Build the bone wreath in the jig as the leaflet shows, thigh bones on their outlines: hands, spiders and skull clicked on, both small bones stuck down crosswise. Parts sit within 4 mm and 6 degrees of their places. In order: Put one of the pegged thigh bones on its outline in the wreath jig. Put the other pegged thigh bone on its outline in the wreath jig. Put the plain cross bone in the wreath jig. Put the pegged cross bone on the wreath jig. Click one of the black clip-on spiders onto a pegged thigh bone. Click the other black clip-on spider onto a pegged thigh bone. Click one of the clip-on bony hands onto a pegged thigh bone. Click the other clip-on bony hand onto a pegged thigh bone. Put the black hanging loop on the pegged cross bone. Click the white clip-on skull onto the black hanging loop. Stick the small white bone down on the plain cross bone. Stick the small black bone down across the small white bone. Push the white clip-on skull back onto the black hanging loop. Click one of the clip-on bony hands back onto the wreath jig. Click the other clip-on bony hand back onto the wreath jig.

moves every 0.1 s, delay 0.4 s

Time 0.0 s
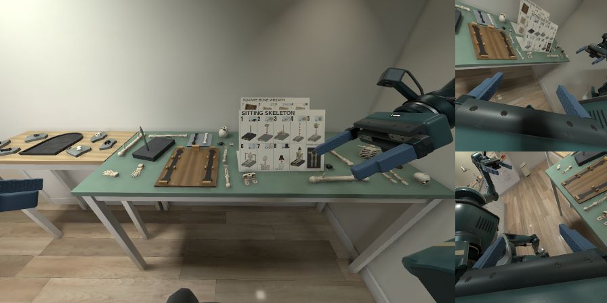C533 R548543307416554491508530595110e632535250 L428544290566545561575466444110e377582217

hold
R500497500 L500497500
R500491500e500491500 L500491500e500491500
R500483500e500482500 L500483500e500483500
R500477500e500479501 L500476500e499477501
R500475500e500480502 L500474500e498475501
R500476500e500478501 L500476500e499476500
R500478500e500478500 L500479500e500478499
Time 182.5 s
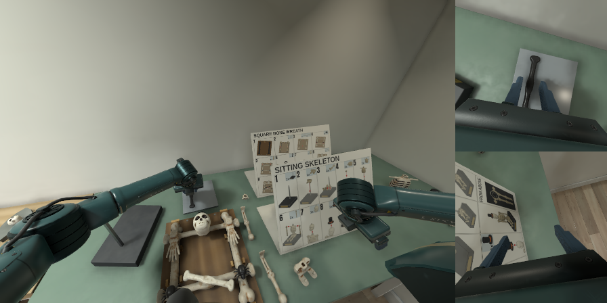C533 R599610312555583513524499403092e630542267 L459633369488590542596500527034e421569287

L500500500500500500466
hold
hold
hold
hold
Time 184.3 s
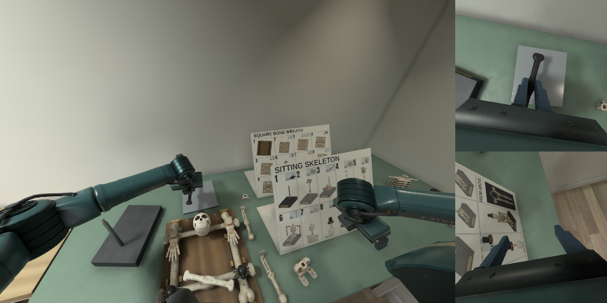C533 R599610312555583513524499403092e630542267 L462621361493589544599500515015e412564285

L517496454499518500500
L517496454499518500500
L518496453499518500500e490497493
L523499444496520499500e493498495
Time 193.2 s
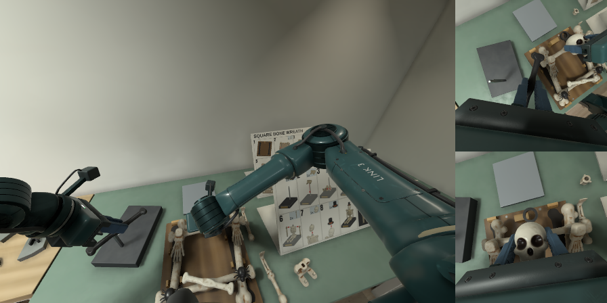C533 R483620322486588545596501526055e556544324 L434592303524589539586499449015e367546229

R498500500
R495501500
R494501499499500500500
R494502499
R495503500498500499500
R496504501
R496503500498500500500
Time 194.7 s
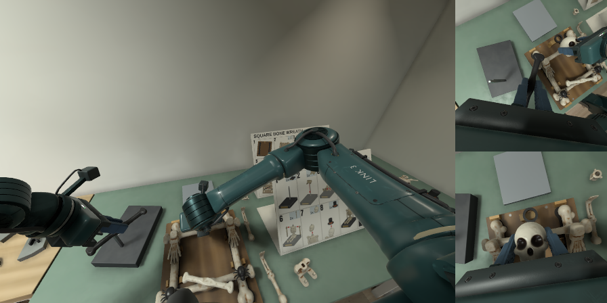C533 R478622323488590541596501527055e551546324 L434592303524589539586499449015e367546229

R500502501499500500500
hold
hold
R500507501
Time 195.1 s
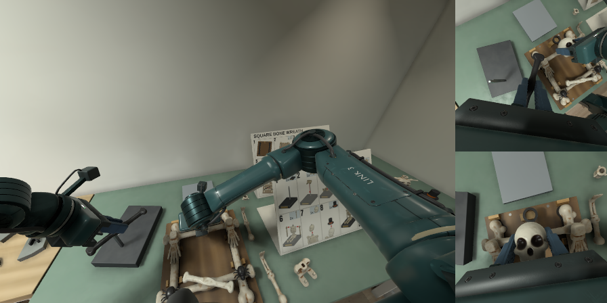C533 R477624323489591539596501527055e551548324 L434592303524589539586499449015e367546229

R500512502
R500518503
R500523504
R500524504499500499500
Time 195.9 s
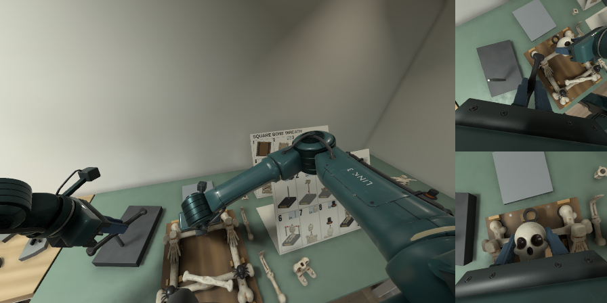C533 R476625325488591540596501527055e550549325 L434592304524588540586500449015e366547230

R501505500
R501501499498500499517
hold
hold
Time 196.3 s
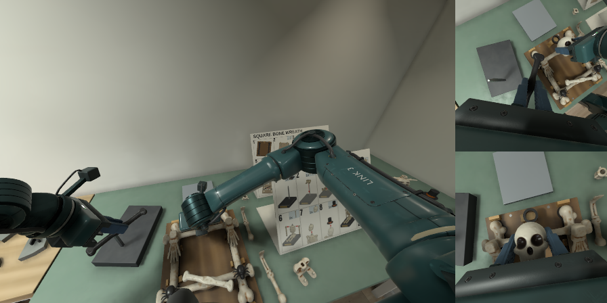C533 R477624324488591540596501527055e550548325 L434592304524589540586499449015e367546230

hold
R500499501499500500500
R498499506495500499500
R497500512491500498500
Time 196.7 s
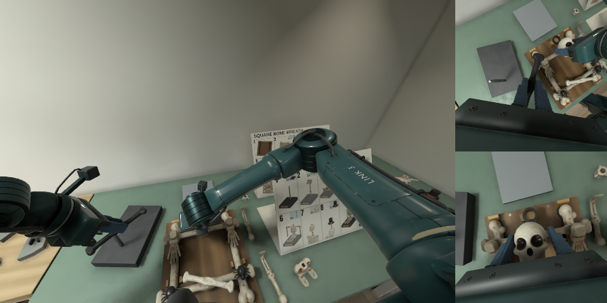C533 R477624323489592539596501527070e551547324 L434591303524589539586499449015e367546229

R497500516488501497500
R496500517486501497495
R496501515487500497500
R497503512489500498495
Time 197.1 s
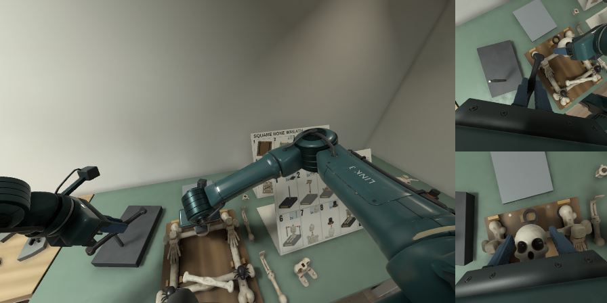C533 R477624325490594534596501527072e551547324 L434592304524589539586499449015e367546229

R498503508493500499500
R499503505496500499500
R499502502
R499502501
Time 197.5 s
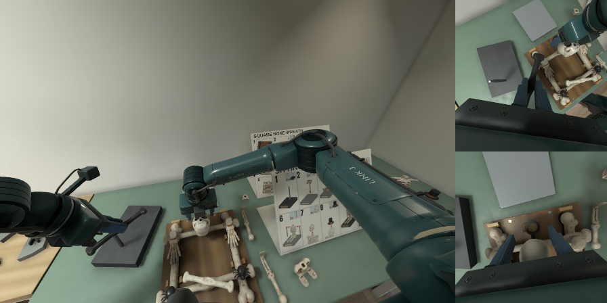C533 R475624332494599516597501526063e550547324 L434592303524589539586499449015e367546229

R500501501500500500500
R501500501500500500497
hold
R500500500
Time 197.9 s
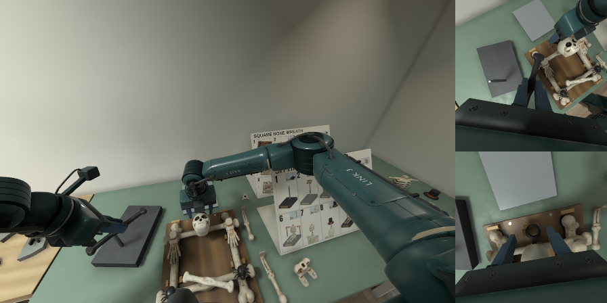C533 R475625334496599510597502526062e549549324 L434592303524589539586499449015e367546229

hold
hold
R499505500
R499509500
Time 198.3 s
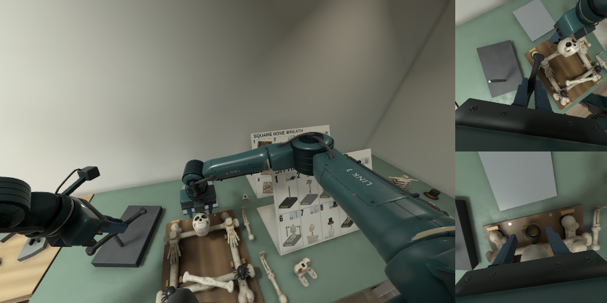C533 R475625334496599510597502526059e549549324 L434592303524589539586499449015e367546229

R499510500500500499500
R500508500
hold
R500502500
R500500500501501500474
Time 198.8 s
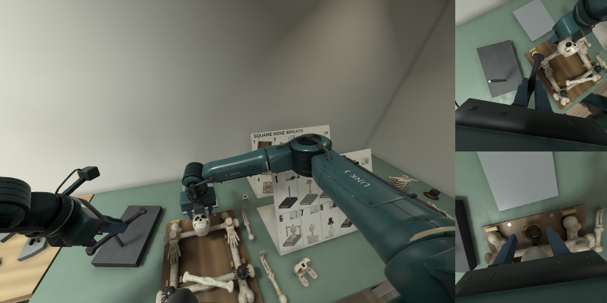C533 R474628334496599510597501526059e549550324 L434592303524589539586499449015e367546229

hold
R499500500500500500500
hold
R500500500
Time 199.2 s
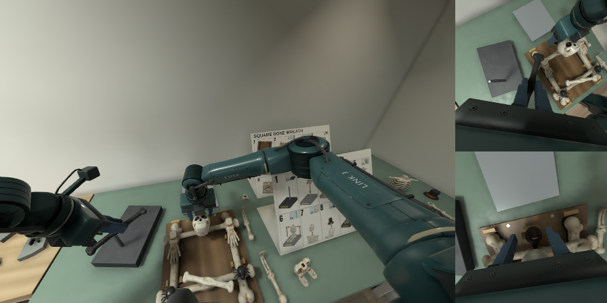C533 R474629334496599510597501525059e548551323 L434592303524589539586499449015e367546229

hold
hold
hold
R500500500500500500508
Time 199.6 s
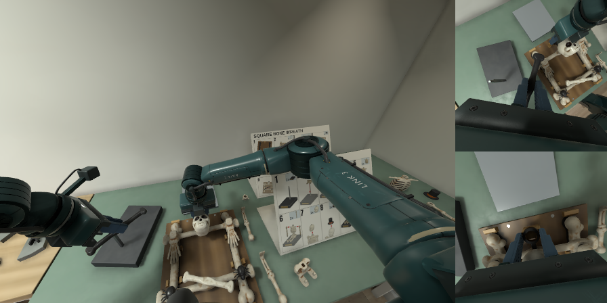C533 R474629334497599511597501525034e548551323 L434592303524589539586499449015e367546229

hold
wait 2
R501493501
R502481503
R512475506504500501500
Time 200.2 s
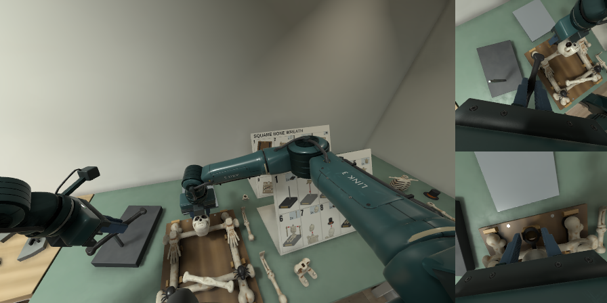C533 R474629334497599511597501525042e548551323 L434592303524589539586499449015e367546229

R528477509508500502500e532478502
R539483508512500503500
R539487504515499503500
R532491497516499503500
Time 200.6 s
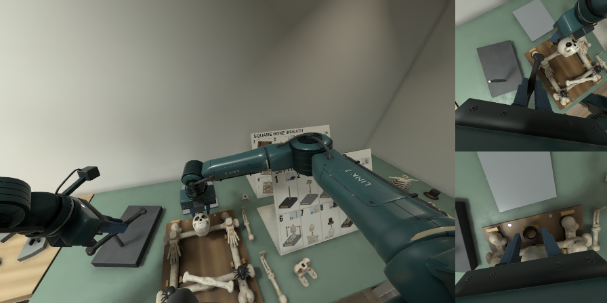C533 R475624335496599512597501525042e549549324 L434592303524589539586499449015e367546229

R524494491517500503500
R518496487517500503500
R514497485517499503500
R511498486515499503500
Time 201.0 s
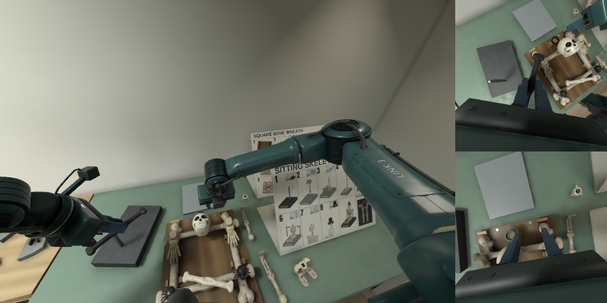C533 R490617337491595530597501526042e564541324 L434592303524589539586499449015e367546229

R509498488512499503500
R506498491509500502500
R503499495506500501500
R501500498
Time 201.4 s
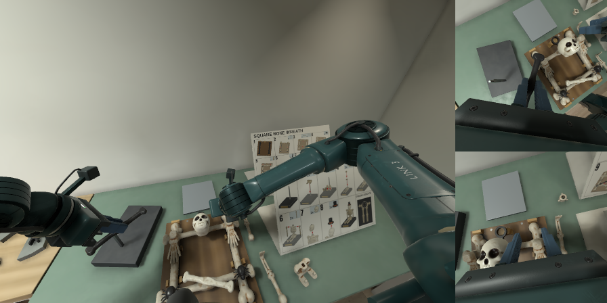C533 R498615331486584552596499527042e573541322 L434592303524589539586499449015e367546229

R501500499501500500500
R501500499
hold
hold
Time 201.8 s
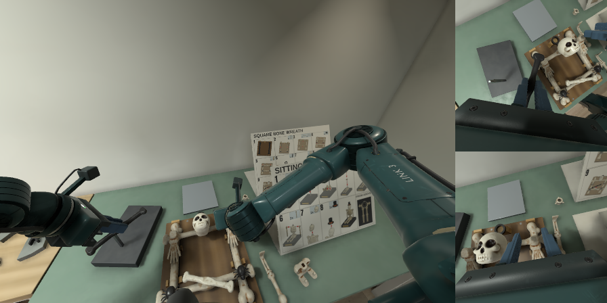C533 R500614328483577562596499527042e574544322 L434592303524589539586499449015e367546229

hold
R500510500500499500500
R499520500e498510501
R499524500499499501500e497512500
R500521499e498510500
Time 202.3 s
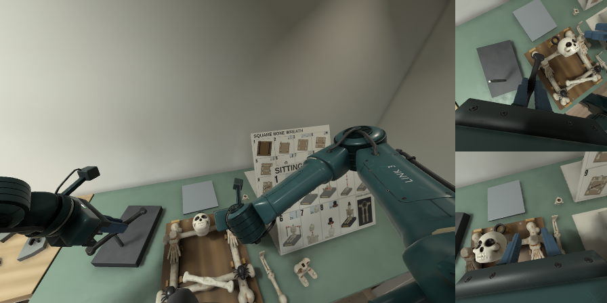C533 R501614328483576562596499527042e574544322 L434592303524589539586499449015e367546229

R501516500
R500512500
R500507500
hold
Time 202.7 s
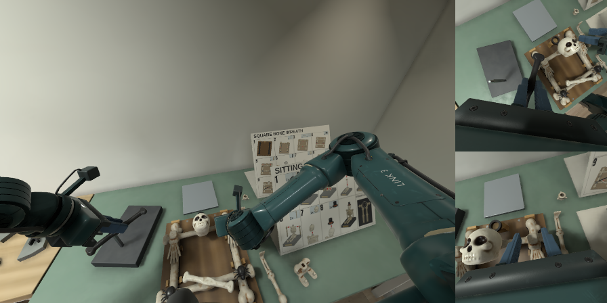C533 R500622328482577561596500528042e573548322 L434592303524589539586499449015e367546229

hold
R500500500500500500460
R500500500500500500460
R500500500500500500463
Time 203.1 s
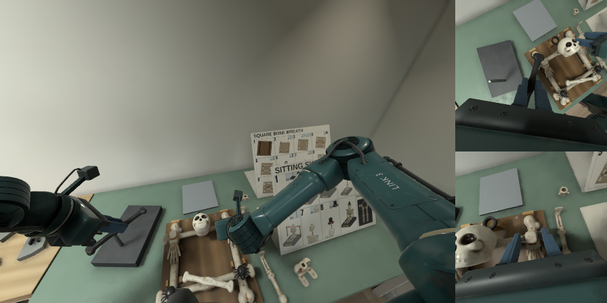C533 R500626328482577561596500528042e572551322 L434591303524589539586499449015e367546229

hold
hold
hold
hold
hold
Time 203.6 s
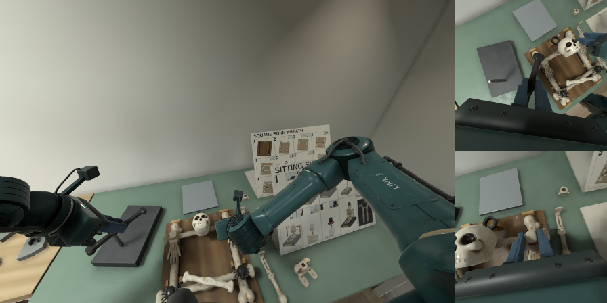C533 R500626328482577561596500528025e572551322 L434591303524589539586499449015e367546229

R500497500495500498500
R500494501490501497500
R500492501487502497500
R500494501486502497500
R500495501488502498500
R500496500491502499500e500490500
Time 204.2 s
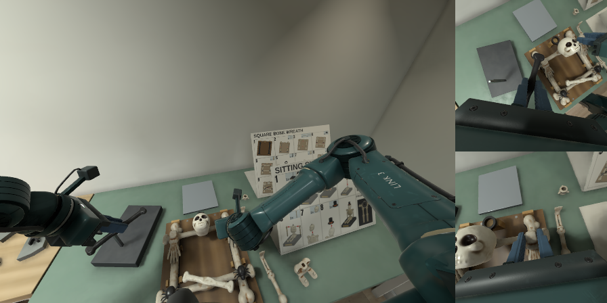C533 R500626328483580558596500528024e572550322 L434591303524589539586499449015e367546229

R500497500494501499500
R500498500497500499500
hold
R500499501499500500500
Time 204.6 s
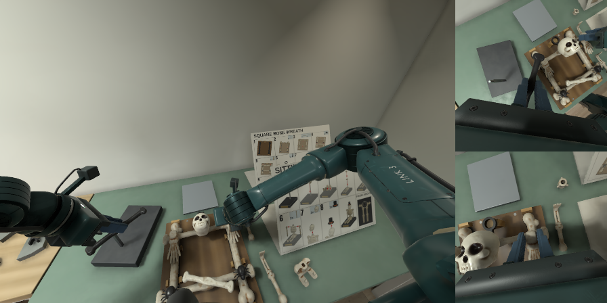C533 R501623328488590543597501525024e574545322 L434591303524589539586499449015e367546229

hold
R500500500
hold
hold
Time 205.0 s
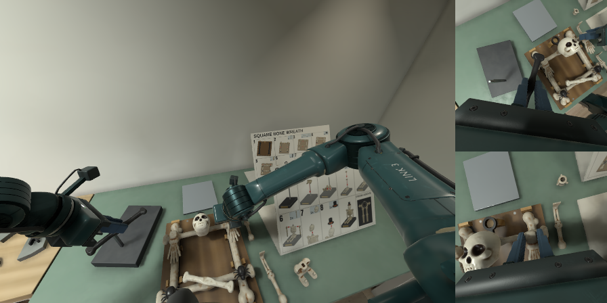C533 R501623328489592539597501525024e574543322 L434592303524589539586499449015e367546229

hold
R500505499
R500510499501500500500
R500511500
R500508500
R500507500
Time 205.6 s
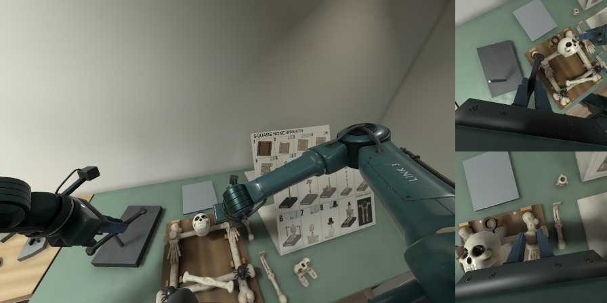C533 R501623328489592538597501525024e574543322 L434592303524589539586499449015e367546229

R501506500
R501504500
R500502500
R500502500
